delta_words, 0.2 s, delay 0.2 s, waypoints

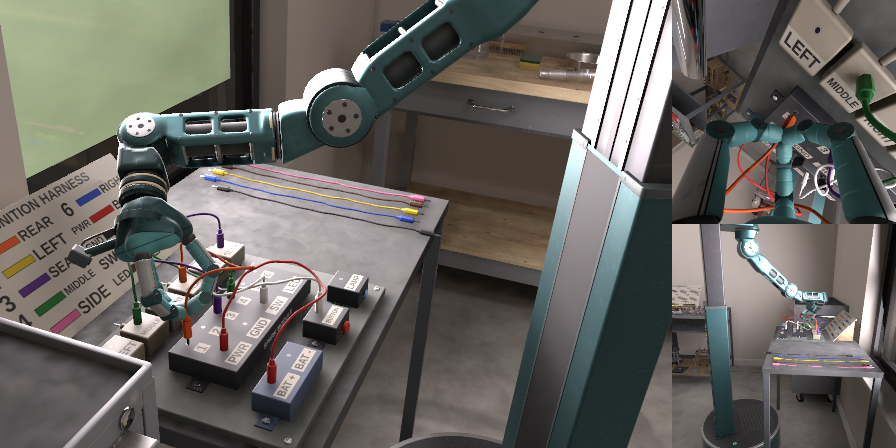R -164 513 712, 40 85 -35, 25 26 93, 0, tips 0 -10 137, 4 3 136, -9 5 137. Base. Camera 1397, 3 46 89, 100 -6 0

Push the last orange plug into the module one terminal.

R down 9 tipaway 1 tipleft 1 open 1t500510493i490494492m513493490 B500500500
